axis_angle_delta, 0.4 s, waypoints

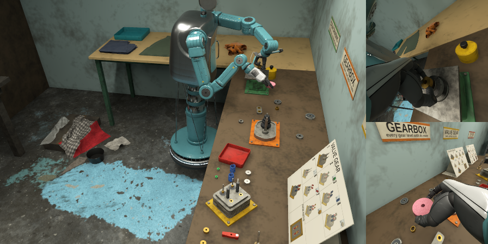R 517 -302 195, 63 31 -71, 43 -90 -1, 34, tips 15 13 124, 14 79 125, 6 45 62. L 450 -5 153, 1 0 -100, 64 -77 1, 15, tips 17 -25 106, 17 -66 108, 6 -43 74. Base. Camera 458 -1973 1086, -23 78 -58, 97 24 -5

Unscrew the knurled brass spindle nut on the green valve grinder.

right position: 0.0 0.0 0.0; gripper: 1.9; thumb: 0.2 1.9 -0.3; index: 0.2 -2.0 -0.4; middle: 0.0 0.0 0.0
left position: 0.1 -0.1 0.0; rotation: -0.01 0.00 1.00 48.0; gripper: 0.0; thumb: 0.1 -0.9 -0.2; index: 0.1 0.9 -0.3; middle: 0.0 0.0 -0.5
base: 0.0 0.0 0.0
